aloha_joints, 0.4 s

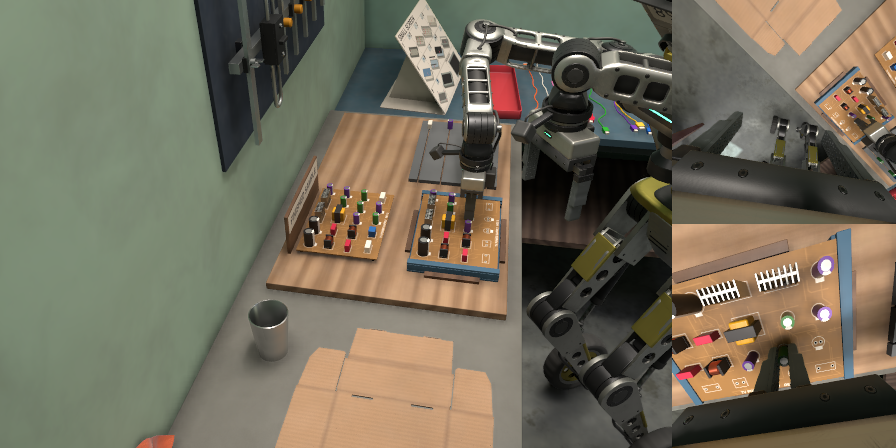R joints 100 34 -109 102 -84 75 -82, 437 -123 59, 1 0 -100, -52 -85 -1, 13. L joints 134 27 -119 70 -52 99 -144, 489 191 327, 0 0 -100, 0 -100 0, 110. Torso joints 342. Base. Camera 1054 883 905, -23 -76 -60, -95 32 -3
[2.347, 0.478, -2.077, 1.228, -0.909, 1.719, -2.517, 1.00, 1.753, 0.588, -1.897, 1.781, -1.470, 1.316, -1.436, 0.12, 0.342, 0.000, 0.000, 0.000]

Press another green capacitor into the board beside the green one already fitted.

[2.348, 0.477, -2.077, 1.227, -0.908, 1.721, -2.517, 1.00, 1.758, 0.594, -1.893, 1.787, -1.464, 1.324, -1.436, 0.00, 0.341, 0.000, 0.000, 0.000]
